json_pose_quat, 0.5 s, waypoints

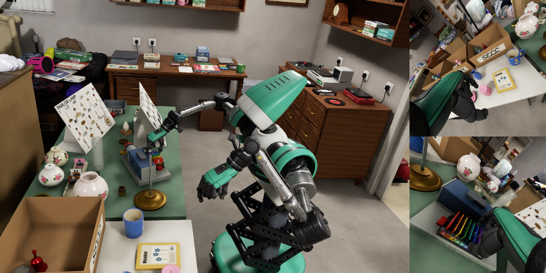R 545 -351 823, 11 2 -99, 97 22 12, 29, tips 16 16 124, 15 76 126, 6 45 63, -10 43 56, -22 41 51. L 479 325 1045, 0 -1 -100, -100 -1 0, 37, tips 15 -11 124, 15 -83 126, 6 -43 74, -10 -40 66, -21 -39 60. Base. Camera 816 1092 1701, -32 -83 -46, -95 31 8
{"right": {"position": [0.545, -0.351, 0.823], "rotation": [0.040, 0.622, 0.781, 0.042], "gripper": 0.029, "thumb": [0.016, 0.016, 0.124], "index": [0.015, 0.076, 0.126], "middle": [0.006, 0.045, 0.063], "ring": [-0.010, 0.043, 0.056], "little": [-0.022, 0.041, 0.051]}, "left": {"position": [0.479, 0.325, 1.045], "rotation": [0.000, 0.711, -0.703, 0.004], "gripper": 0.037, "thumb": [0.015, -0.011, 0.124], "index": [0.015, -0.083, 0.126], "middle": [0.006, -0.043, 0.074], "ring": [-0.010, -0.040, 0.066], "little": [-0.021, -0.039, 0.060]}, "base": [0.000, 0.000, 0.000]}

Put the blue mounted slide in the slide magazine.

{"right": {"gripper": 0.033, "thumb": [0.016, 0.014, 0.124], "index": [0.015, 0.079, 0.125], "middle": [0.006, 0.044, 0.064], "ring": [-0.010, 0.044, 0.056], "little": [-0.021, 0.041, 0.051]}, "left": {"thumb": [0.014, -0.011, 0.124]}}
